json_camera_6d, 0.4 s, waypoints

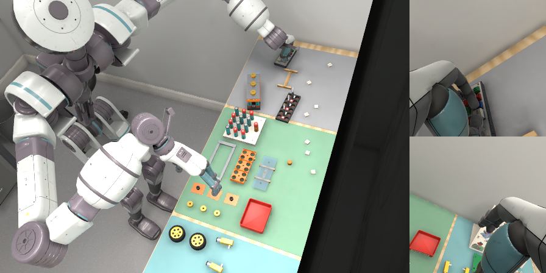R -23 131 1322, 14 56 81, 83 38 -40, 119, tips 21 -14 152, 30 130 154, 6 130 155. L 405 -392 2071, 13 57 81, -38 79 -48, 5, tips 24 -41 133, 27 -75 136, 9 -56 79. Base. Camera 1558, -14 -56 -82
{"right": {"position": [-0.023, 0.131, 1.322], "rotation": [0.536, -0.734, 0.417, 0.833, 0.379, -0.403], "gripper": 0.119, "thumb": [0.021, -0.014, 0.152], "index": [0.030, 0.130, 0.154], "middle": [0.006, 0.130, 0.155]}, "left": {"position": [0.405, -0.392, 2.071], "rotation": [0.915, 0.245, -0.322, -0.381, 0.788, -0.484], "gripper": 0.005, "thumb": [0.024, -0.041, 0.133], "index": [0.027, -0.075, 0.136], "middle": [0.009, -0.056, 0.079]}, "base": [0.000, 0.000, 0.000]}

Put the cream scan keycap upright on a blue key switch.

{"right": {"position": [-0.023, 0.131, 1.322], "rotation": [0.536, -0.734, 0.417, 0.833, 0.379, -0.403], "gripper": 0.119, "thumb": [0.021, -0.014, 0.152], "index": [0.030, 0.130, 0.154], "middle": [0.006, 0.130, 0.155]}, "left": {"position": [0.405, -0.393, 2.067], "rotation": [0.918, 0.240, -0.316, -0.373, 0.794, -0.480], "gripper": 0.000, "thumb": [0.024, -0.046, 0.133], "index": [0.027, -0.071, 0.136], "middle": [0.009, -0.054, 0.093]}, "base": [0.000, 0.000, 0.000]}
